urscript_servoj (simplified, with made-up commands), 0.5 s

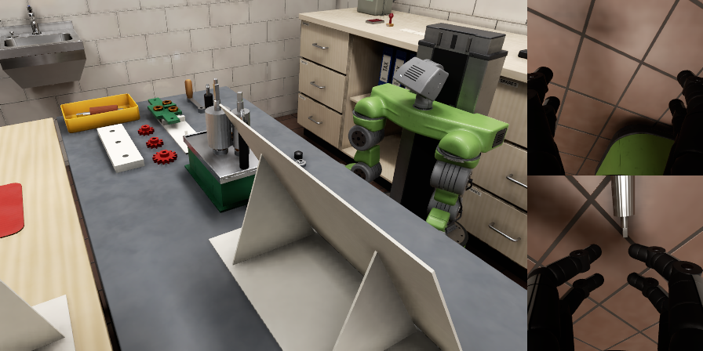R joints 80 -8 55 53 137 124 104, 158 -621 145, 0 0 -100, 68 -74 0, 28, tips 19 -22 146, 18 22 146, -18 22 146, -18 -22 146. L joints 20 -18 77 58 110 159 -162, 455 336 272, 0 0 -100, 32 -95 0, 126, tips 18 74 147, 18 -74 147, -18 -74 147, -18 74 147. Torso joints 48. Base. Camera 1255 808 1345, -47 -71 -52, -83 55 -1
right: servoj([1.3894, -0.1408, 0.9609, 0.9268, 2.3840, 2.1713, 1.8191])
right: rq_move(199)
right: set_thumb([0.019, -0.022, 0.146])
right: set_index([0.018, 0.022, 0.146])
right: set_middle([-0.018, 0.022, 0.146])
right: set_ring([-0.018, -0.022, 0.146])
left: servoj([0.3548, -0.3145, 1.3440, 1.0088, 1.9216, 2.7798, -2.8203])
left: rq_move(0)
left: set_thumb([0.018, 0.074, 0.147])
left: set_index([0.018, -0.074, 0.147])
left: set_middle([-0.018, -0.074, 0.147])
left: set_ring([-0.018, 0.074, 0.147])
set_torso([0.048])
set_base([0.000, 0.000, 0.0000])

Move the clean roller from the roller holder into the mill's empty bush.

right: servoj([1.3840, -0.0725, 0.8521, 0.8954, 2.4460, 2.0629, 1.8747])
left: servoj([0.3550, -0.3139, 1.3390, 1.0116, 1.9248, 2.7762, -2.8181])
set_base([0.000, 0.000, -0.0001])
